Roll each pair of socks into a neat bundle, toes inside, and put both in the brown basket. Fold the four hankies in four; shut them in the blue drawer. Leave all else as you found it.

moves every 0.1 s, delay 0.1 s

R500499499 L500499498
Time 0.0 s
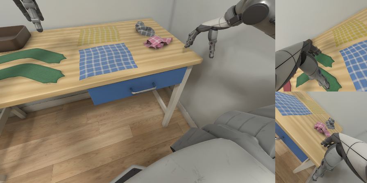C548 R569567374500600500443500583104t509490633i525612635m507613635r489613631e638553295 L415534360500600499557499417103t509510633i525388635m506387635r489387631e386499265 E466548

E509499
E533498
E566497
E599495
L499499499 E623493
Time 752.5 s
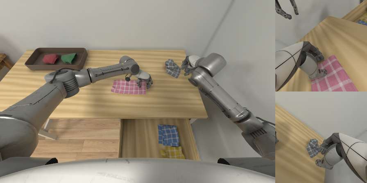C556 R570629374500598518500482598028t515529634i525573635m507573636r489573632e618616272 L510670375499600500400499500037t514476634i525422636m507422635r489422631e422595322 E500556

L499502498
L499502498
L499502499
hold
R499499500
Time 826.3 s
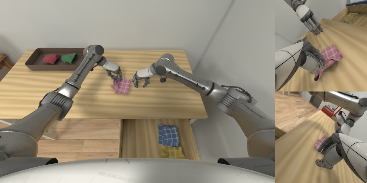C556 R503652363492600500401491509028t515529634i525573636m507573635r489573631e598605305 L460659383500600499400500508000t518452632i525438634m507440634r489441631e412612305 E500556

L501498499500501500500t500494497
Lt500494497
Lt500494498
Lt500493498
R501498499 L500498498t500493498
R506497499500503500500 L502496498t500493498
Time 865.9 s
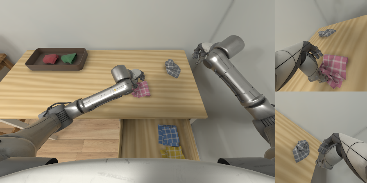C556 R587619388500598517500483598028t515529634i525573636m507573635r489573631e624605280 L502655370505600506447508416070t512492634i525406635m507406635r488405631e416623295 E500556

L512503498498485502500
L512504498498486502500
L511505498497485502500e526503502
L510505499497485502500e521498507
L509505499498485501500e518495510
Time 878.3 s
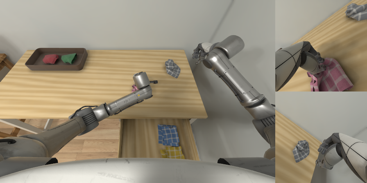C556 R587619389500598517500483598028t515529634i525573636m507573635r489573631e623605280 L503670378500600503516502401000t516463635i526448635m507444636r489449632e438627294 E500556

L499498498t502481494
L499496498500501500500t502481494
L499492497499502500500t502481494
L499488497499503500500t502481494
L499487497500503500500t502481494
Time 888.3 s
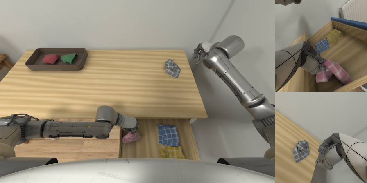C556 R587619389500598517500483598028t515529634i525573636m507573635r489573631e624605280 L490678299505600500400505500000t516462635i526449635m506446636r489449632e380612280 E500556

Lt502481494
Lt502481494
Lt502481494
Lt502481494
Lt502481494
L502502499500500501500t502481494
L504504499500500503500t502481494
L506507499500500505500t502481494
L508509499500500506500t502481494
L511508499500500506500t502481494
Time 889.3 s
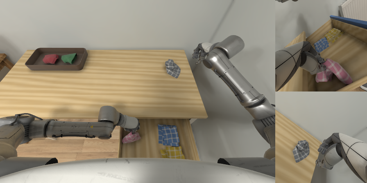C556 R587619389500598517500483598028t515529634i525573636m507573635r489573631e624605280 L492681299500600500400500500000t516462635i526449635m506446636r489449632e385615282 E500556

L512506500500500506500t502481494
L512505500500500505500t502481494
L512503499500500504500t502481494
L513503499500500504500t502481494
L513503499500500503500t502481494
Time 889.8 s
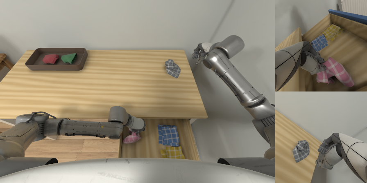C556 R587619389500598517500483598028t515529634i525573636m507573635r489573631e624605280 L499684299490600500400490500000t516462635i526449635m506446636r489449632e395619286 E500556

L512503499501500503500t502481494
L512504499501500503500t502481494
L513504499500500502500t502481494
L512504499t502481494
L512505499500500501500t502481494
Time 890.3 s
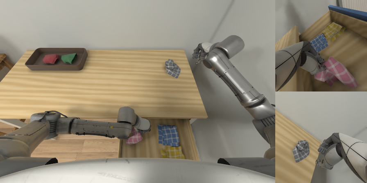C556 R587619389500598517500483598028t515529634i525573636m507573635r489573631e624605280 L506687299485599500401485500000t516462635i526449635m506446636r489449632e403623288 E500556

L511505499t502481494
L511505499500500501500t502481494
L510506499t502481494
L509507499t502481494
L509508499501500499500t502481494
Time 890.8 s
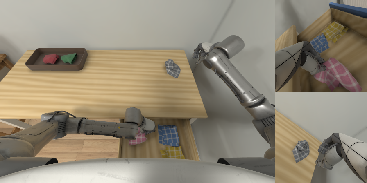C556 R587619389500598517500483598028t515529634i525573636m507573635r489573631e624605280 L512690299483599499401483500000t516462635i526449635m506446636r489449632e410625289 E500556

L509509499501500498500t502481494
L508509499500500498500t502481494
L507509499500500498500t502481494
L507510499500500498500t502481494
L506510499500500497500t502481494
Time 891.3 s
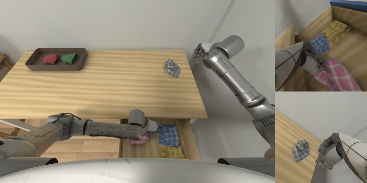C556 R587619389500598517500483598028t515529634i525573636m507573635r489573631e624605280 L517696299486599500401486500000t516462635i526449635m506446636r489449632e415628287 E500556

L506510499500500496500t502481494
L505511500501500496500t502481494
L504511499501500497500t502481494
L503509499500500497500t502481494
L502506499t502481494
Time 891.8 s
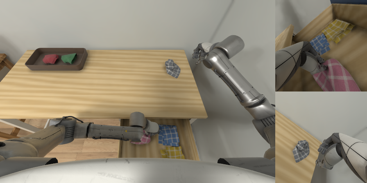C556 R587619389500598517500483598028t515529634i525573636m507573635r489573631e624605280 L521702299491600500400491500000t516462635i526449635m506446636r489449632e416630284 E500556

Lt502481494
Lt502481494
Lt502481494
Lt502481494
Lt502481494
L500500499500499499500t501488496i498501500m500499499r500494500
Lt500500498i500488502m500488500r500488500
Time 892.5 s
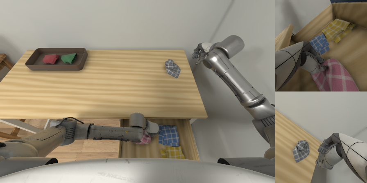C556 R587619389500598517500483598028t515529634i525573636m507573635r489573631e624605280 L521703299493600500400493500000t516462635i525448635m506446636r489448632e416630283 E500556

L501500499500500499500t499509499i500480501m500486500r500476502
L502500499t498512500i501479500m500485500r500483500
L502500499500500499500i499488498m500490500
L502500499i500493499r500497499
L501500499501500499500t500501500i500498500
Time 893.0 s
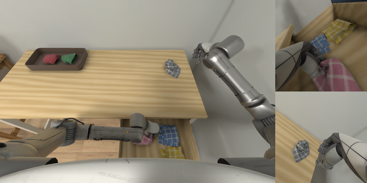C556 R587619389500598517500483598028t515529634i525573636m507573635r489573631e624605280 L522704299495600499400495500028t515472634i525427635m506427636r489426632e417631283 E500556

Li500499500r500499500
hold
L500499500
hold
hold
hold
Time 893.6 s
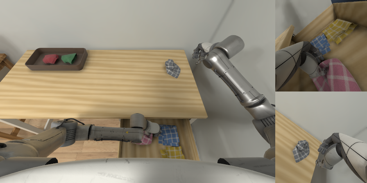C556 R587619389500598517500483598028t515529634i525573636m507573635r489573631e624605280 L523704299495600500400495500029t515472634i525426635m506427636r489426632e417631283 E500556

L503498499
L508497498500500499500
L512495499
L515493499499500498500
L516490499500500497500
L513487499500500497500
